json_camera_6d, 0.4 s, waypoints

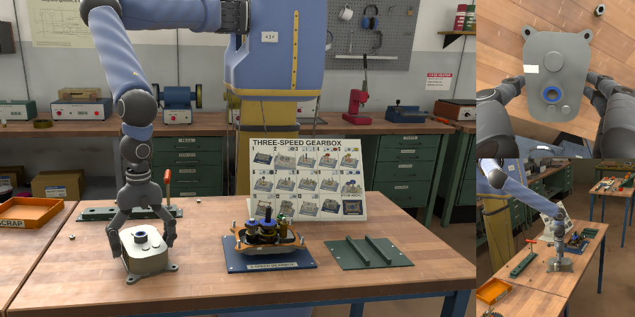R -249 224 936, -2 95 31, 87 -13 47, 110, tips 0 -67 177, 15 66 178, -15 65 178. Base. Camera 552, 2 -95 -31
{"arm": {"position": [-0.249, 0.224, 0.936], "rotation": [-0.486, -0.284, 0.826, 0.874, -0.134, 0.468], "gripper": 0.110, "thumb": [0.000, -0.067, 0.177], "index": [0.015, 0.066, 0.178], "middle": [-0.015, 0.065, 0.178]}, "base": [0.000, 0.000, 0.000]}

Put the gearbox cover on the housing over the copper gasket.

{"arm": {"position": [-0.249, 0.227, 0.937], "rotation": [-0.486, -0.282, 0.827, 0.874, -0.132, 0.468], "gripper": 0.111, "thumb": [0.000, -0.067, 0.177], "index": [0.015, 0.066, 0.178], "middle": [-0.015, 0.065, 0.178]}, "base": [0.000, 0.000, 0.000]}
